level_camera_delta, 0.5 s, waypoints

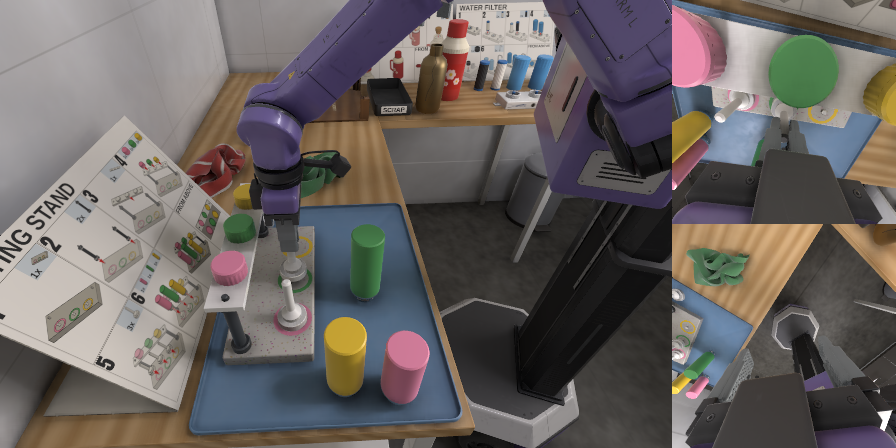R 198 149 838, 0 100 0, 67 0 74, 94. L -83 400 421, 0 100 0, -4 0 100, 13. Camera 529, -1 66 76, 100 1 0

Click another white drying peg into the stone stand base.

R500500500 L501517500500500500487
